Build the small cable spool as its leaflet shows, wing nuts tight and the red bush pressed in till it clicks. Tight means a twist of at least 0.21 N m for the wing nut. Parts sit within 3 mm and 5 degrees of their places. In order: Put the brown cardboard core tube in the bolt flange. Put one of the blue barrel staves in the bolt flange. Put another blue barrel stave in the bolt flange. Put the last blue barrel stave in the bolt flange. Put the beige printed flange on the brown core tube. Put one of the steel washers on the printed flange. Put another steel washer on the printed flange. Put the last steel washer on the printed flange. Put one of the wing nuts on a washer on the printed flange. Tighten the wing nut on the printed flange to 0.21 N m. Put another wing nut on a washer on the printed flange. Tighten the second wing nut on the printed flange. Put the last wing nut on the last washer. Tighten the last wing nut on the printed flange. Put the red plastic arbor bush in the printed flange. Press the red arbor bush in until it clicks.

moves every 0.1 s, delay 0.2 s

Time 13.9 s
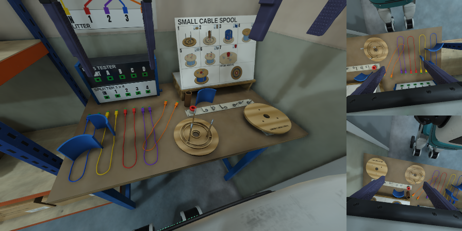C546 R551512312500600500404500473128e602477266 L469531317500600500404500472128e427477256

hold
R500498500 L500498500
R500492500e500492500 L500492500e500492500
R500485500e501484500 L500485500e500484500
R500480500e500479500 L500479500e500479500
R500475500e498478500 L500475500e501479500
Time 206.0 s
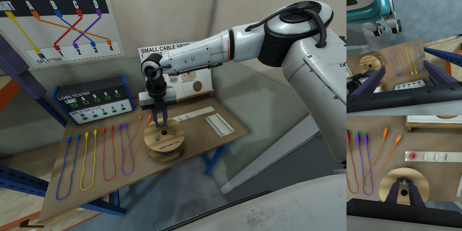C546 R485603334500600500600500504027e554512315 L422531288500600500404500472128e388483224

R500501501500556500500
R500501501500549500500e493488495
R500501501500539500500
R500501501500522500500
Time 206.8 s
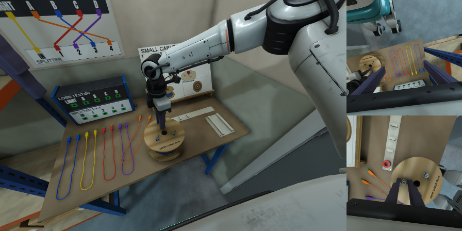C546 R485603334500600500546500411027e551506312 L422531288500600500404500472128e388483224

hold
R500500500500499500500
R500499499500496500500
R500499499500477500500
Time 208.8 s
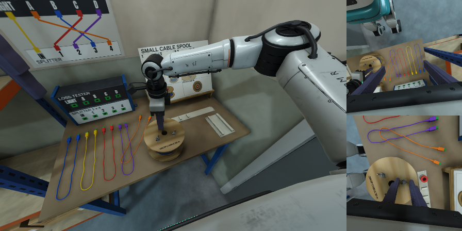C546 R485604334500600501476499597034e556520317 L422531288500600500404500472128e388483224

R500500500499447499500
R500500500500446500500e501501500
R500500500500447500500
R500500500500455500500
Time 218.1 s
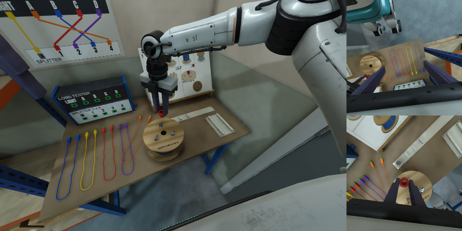C546 R487590336500600501590501456030e556505312 L422531288500600500404500472128e388483224

R502512477499493500500
R501510489
hold
hold
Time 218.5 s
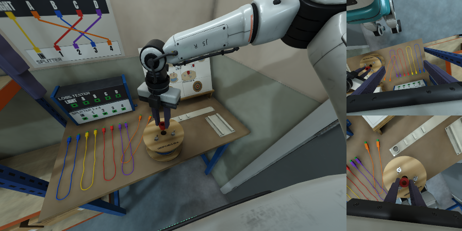C546 R488593325500600501594500466030e559504312 L422531288500600500404500472128e388483224

hold
R500508501
R500516501
R500515500
R500511500
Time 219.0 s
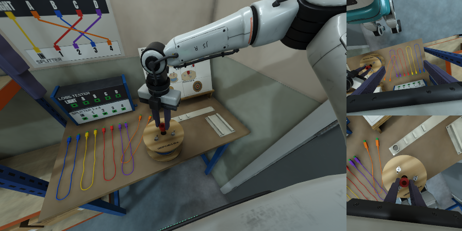C546 R489596325500600500594500466030e559506312 L422531288500600500404500472128e388483224

R500509500
R500509500
R500509500
R500509500
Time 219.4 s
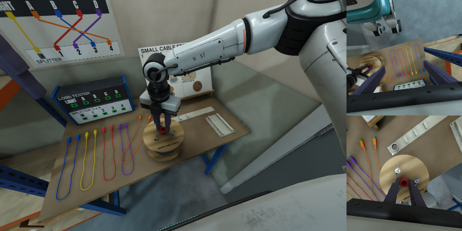C546 R489601325500600500594500466030e558508313 L422531288500600500404500472128e388483224

hold
hold
hold
R500501501
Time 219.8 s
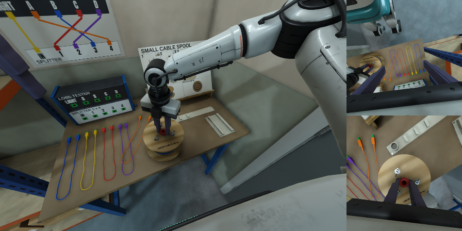C546 R489604325500600500594500466030e558509314 L422531288500600500404500472128e388483224

R500501501500500500510
R500501501500500500505
R500497501
R500492500
R499491500
hold
R500499500
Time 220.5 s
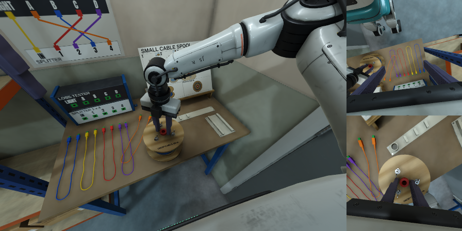C546 R488601325500600500594500466035e558508313 L422531288500600500404500472128e388483224

R500500500500500500478
hold
R500501500
hold
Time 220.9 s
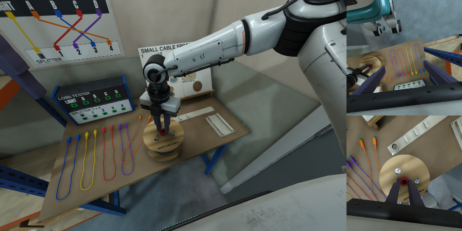C546 R488601325500600500594500466013e558507313 L422531288500600500404500472128e388483224

hold
R500501500
R500502500
R500504500
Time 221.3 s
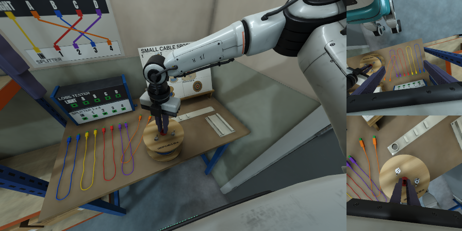C546 R488601325500600500594500466013e558508313 L422531288500600500404500472128e388483224

R500504500
R500504500
hold
hold
R500506500
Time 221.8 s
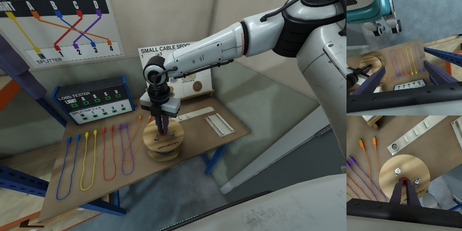C546 R488602325500600500594500466013e558508314 L422531288500600500404500472128e388483224

R500509500
R500511500
R500513500
R501516500
R500517500
hold
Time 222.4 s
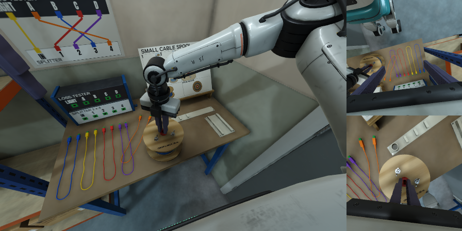C546 R488602325500600501594500466013e557508314 L422531288500600500404500472128e388483224

hold
R500512500
R500506500
R500501500
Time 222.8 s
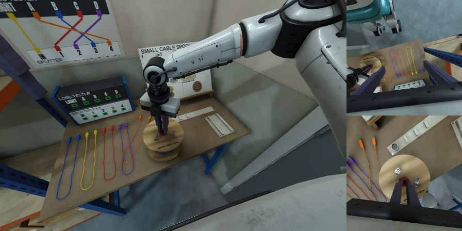C546 R488602325500600500594500466013e557508314 L422531288500600500404500472128e388483224

R500497500501500500522
hold
hold
R500499500
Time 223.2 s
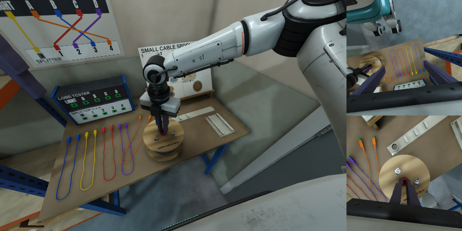C546 R488601325500600501594500466013e558508313 L422531288500600500404500472128e388483224

hold
hold
R500501500
R500505500
R500508500
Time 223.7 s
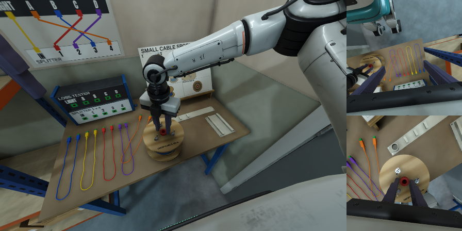C546 R488601325500600501594500466035e558507313 L422531288500600500404500472128e388483224

R500507500
R500504500
R500502500
hold
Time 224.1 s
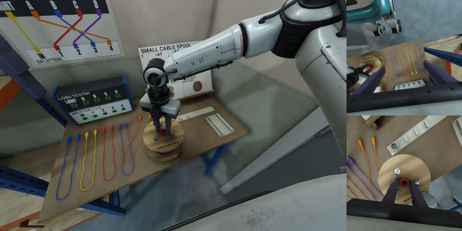C546 R488604325500600501594500466035e557509314 L422531288500600500404500472128e388483224

hold
R500500500500500500488
hold
hold
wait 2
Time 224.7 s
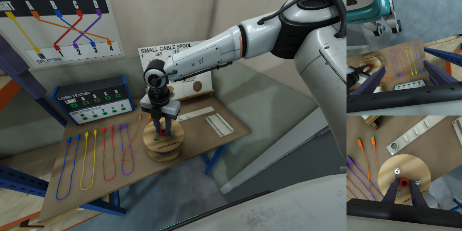C546 R488604325500600501594500466035e557509314 L422531288500600500404500472128e388483224

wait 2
R499498501
R499497501500500500504
hold
R500497499
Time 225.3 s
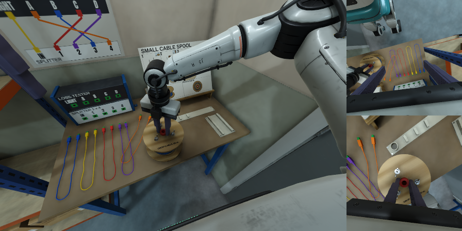C546 R488604325501600501594500466031e557509314 L422531288500600500404500472128e388483224

hold
R500497500
hold
hold
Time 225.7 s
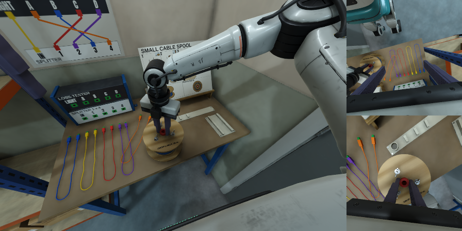C546 R488604325501600501594500466031e557509314 L422531288500600500404500472128e388483224

hold
R500500500e500497499
R500501500500500500510e499498499
R500500500500500500505e500498499
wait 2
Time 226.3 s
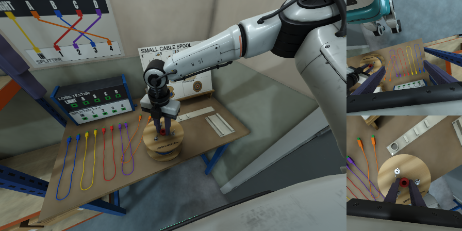C546 R488604325500600501594500466031e557508313 L422531288500600500404500472128e388483224

hold
hold
R500499499
R500490499
R500478499500500500540
